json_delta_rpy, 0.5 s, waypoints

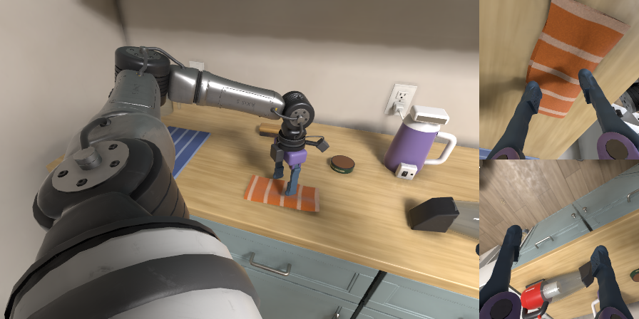R 441 56 1106, 0 0 -100, 0 100 0, 100. L 405 488 926, -1 0 -100, -9 -100 0, 55. Camera 77 79 1386, 34 72 -60, 90 -43 0

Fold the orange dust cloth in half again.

{"right": {"position": {"x": 0.2, "y": 0.0, "z": -0.1}}, "left": {"position": {"x": -2.4, "y": -1.9, "z": -31.2}, "rotation": {"roll": 0.0, "pitch": -0.6, "yaw": 4.9}}}
